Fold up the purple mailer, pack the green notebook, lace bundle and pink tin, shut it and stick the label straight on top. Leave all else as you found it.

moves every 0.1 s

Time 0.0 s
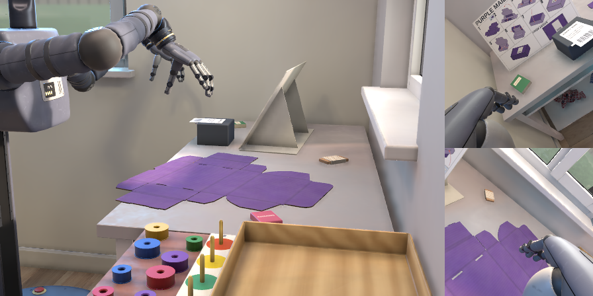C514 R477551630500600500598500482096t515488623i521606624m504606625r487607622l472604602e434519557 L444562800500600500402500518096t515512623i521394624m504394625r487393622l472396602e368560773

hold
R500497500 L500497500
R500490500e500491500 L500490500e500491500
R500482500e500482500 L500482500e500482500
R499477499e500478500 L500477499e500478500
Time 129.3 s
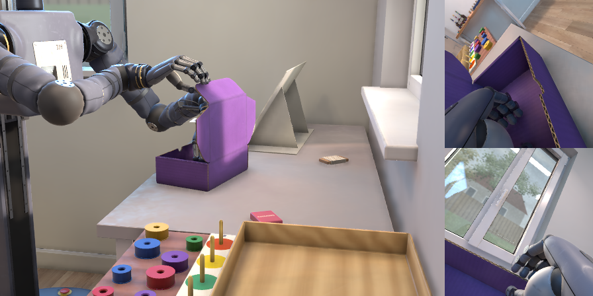C514 R486543606583554487550417475020t515530624i521564626m504565626r488565621l473567609e416546539 L490601623516599495528501596037t515476624i521421625m504426625r487424622l473422609e448584706

R481466492499494514500e496474483 L507448505501502499500t501505501m500499501
R495465472497489520500t500494500i500506500m500506500r500506500l500506500e482465463 L505451512500498500500t500509501i501500500m500496500r500498500l500497500
R506472461497487523500t500494500i500505500m500505500r500505500l500505500e473464457 L506466527500489501500i500499500m500496500
R513484458497487522500t500494500i500505500m500505500r500505500l500505500 L507480542499482502500t500507500i500496500m500495500r500495500l500495500
R519501461498490517500i500504500m500504500r500504500l500504500 L507487551499479502500l500497500e482498536
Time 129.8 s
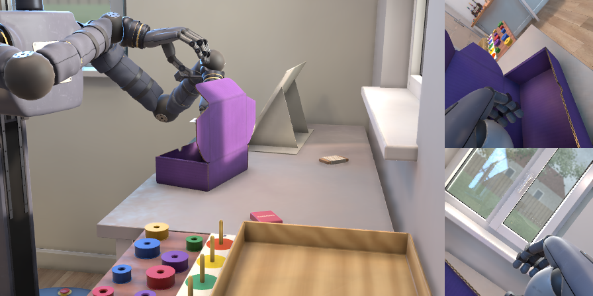C514 R486530590560580497580440493037t515521624i521573626m504573626r488573621l473575609e407530523 L494582638515599497510502599048t515485624i521421625m504421625r487420622l473418609e453578712

R522516462498492513500t500495500i500505500m500504500r500505500l500504500 L507488554499478502500t500505500i500495500m500495500r500495500l500496500e478498536
R525527460499493512500 L507489553499477502500t500504500l500497500e476496536
R527531458499494512500t500496500i500504500m500504500r500504500l500504500 L506490552499477502500t500505500i500495500m500495500r500495500l500495500e476495534
R527532459498494511500t500497500 L506491553499478501500t500504500l500498500e475497529
R525533462498493511500t500496500i500504500m500504500r500504500l500504500 L507493555499479501500t500505500i500496500m500496500r500496500l500499500e475499523
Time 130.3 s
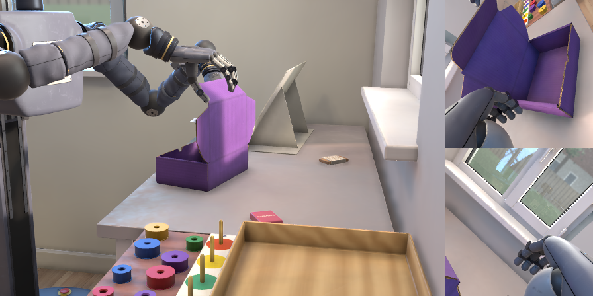C514 R499545568540592501591460506047t515516624i522578626m504578626r488579621l473581609e397529515 L497576667513599500468505595061t515491624i521415625m504415625r487414622l473413609e440576731

R520536465498493512500 L507497555500481502500t500503500l500498500e475500518
R515541469498493512500t500495500i499504500m500504500r500504500l500504500 L508501554500483502500t500504500i500496500m500496500r501497500
R510546473498493512500 L508504554500484501500l500498499
R505550476498493512500t500495500i500504500m500505500r500504500 L508505555500484501500t500504500i500496500m500496500r500496500l500496499
R503551478498493512500m500503500l500502500 L508505555499483502500
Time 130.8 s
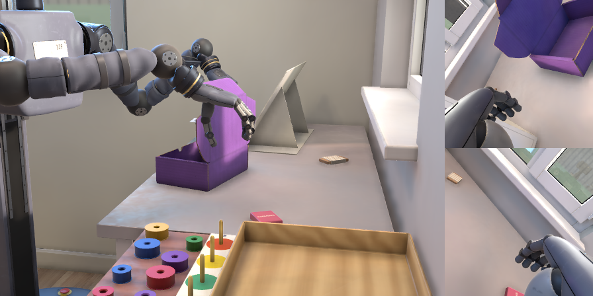C514 R505570552517598502597483519060t514509624i521584626m504584626r488584621l473586609e398532517 L501576697511599502439505579072t515497625i521410626m504410625r488409622l472408608e426577738

R502552479497493513500t501496500i500504500m500504500r500505500l500503500 L508506555499483502500t500504500i500497500m500497500r500496500l500496499
R503552479497492513500i500503500l500502500 L508506555500484501500
R502543482498493511500r500502500 L508506555500484501500t500503500i500497500m500496500r500497500l500498499
R501523491t500499500l500501500 L508506554500484502500t500502500m500497500l500498499
L507505554500484502500t500503500i500496500m500496500r500496500l500496498
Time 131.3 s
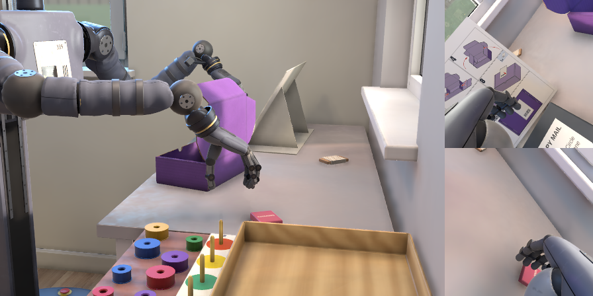C514 R505590544500600500595500530066t515506624i521587626m504587626r488588621l473589609e404539523 L506579728507600503417504556081t515501624i521406626m504405625r487405622l473406607e420577741

R499499500l500502500 L507506555499483501500
L507507555499482501500t500504500i500496500m500496500r500496500l499495498
L507509554500481501500l499495498
L507510553500480501500t500504500i500496500m500496500r500496500l499495497
L507511553500480502500
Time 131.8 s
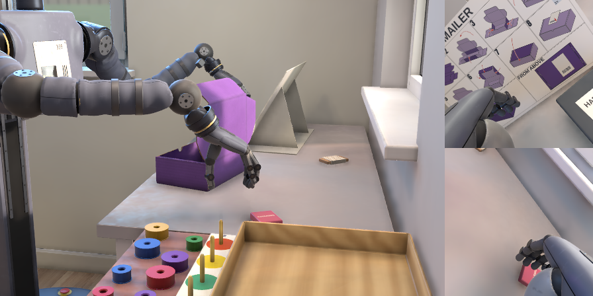C514 R505590544500600500596500530066t515506624i521587626m504587626r488588621l473589609e404539523 L509583758503600502403503523093t515507624i522399625m504400625r487399622l473401605e419575743

L507510554499480502500t500504499i499496499m500496500r500495500l500496498
L507510554499480501500
L507510554500479501500t501504499i500496499m500495500r500496500l499494497
L508510554500479501500
L506508545500483501500
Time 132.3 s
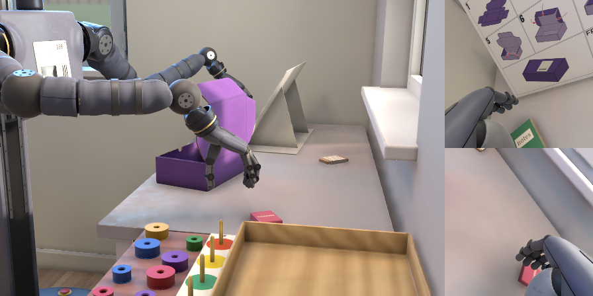C514 R505590544500600500596500530066t515506624i521587626m504587626r488588621l473589609e404539523 L512589787500600500401500485096t515512623i521394624m504394626r487394622l472396602e425568747

L503505524500491501500
hold
hold
hold
hold
hold
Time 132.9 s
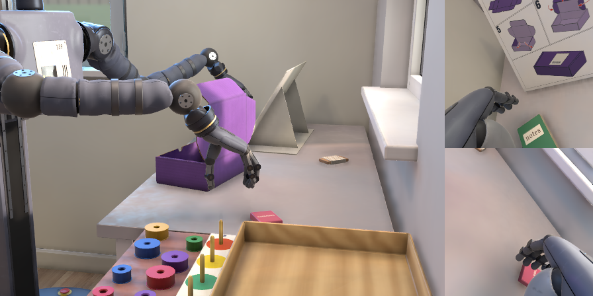C514 R505590544500600500596500530066t515506624i521587626m504587626r488588621l473589609e404539523 L513589791499600500402499481096t515512623i521394624m504394626r487393622l472395602e426566748

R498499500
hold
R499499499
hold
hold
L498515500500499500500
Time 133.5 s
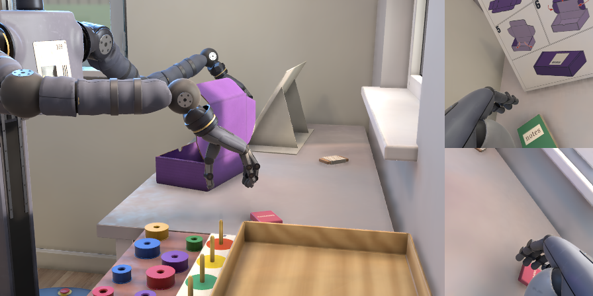C514 R505590544500600500596500530066t515506624i521587626m504587626r488588621l473589609e404539522 L513589791499600500402499481096t515512623i521394624m504394626r487393622l472395602e426566748

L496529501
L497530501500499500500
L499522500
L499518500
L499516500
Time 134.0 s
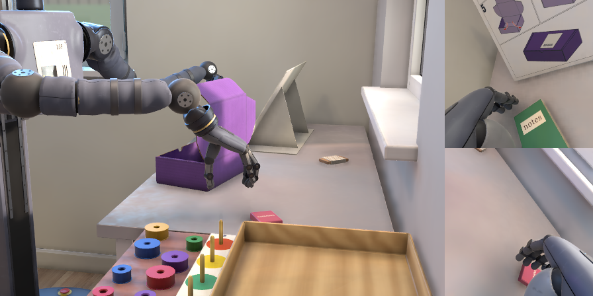C514 R505590544500600500596500530066t515506624i521587626m504587626r488588621l473589609e404539522 L512603791499600500402499479096t515512623i521394624m504394625r487393622l472395602e424571745

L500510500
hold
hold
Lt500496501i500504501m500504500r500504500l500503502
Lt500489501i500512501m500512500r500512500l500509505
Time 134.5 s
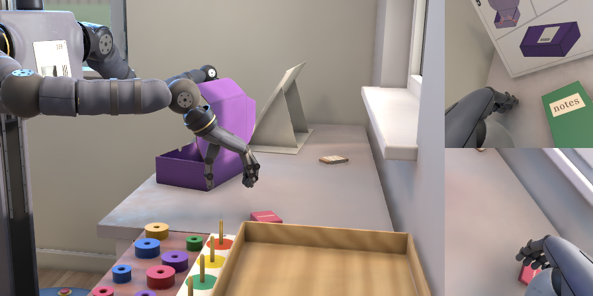C514 R505590544500600500596500530066t515506624i521587626m504587626r488588621l473589609e404539522 L512605791500600500402500479096t515511623i521395624m504394625r487394622l472396602e424572744

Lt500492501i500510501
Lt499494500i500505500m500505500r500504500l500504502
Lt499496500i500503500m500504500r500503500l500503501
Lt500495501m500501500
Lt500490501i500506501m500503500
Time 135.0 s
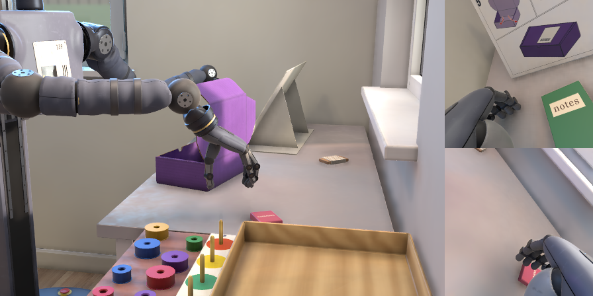C514 R505590544500600500596500530066t515506624i521587626m504587626r488588621l473589609e404539522 L512605791500600500402500479078t515500625i521407625m504405625r487406622l473407608e424572744

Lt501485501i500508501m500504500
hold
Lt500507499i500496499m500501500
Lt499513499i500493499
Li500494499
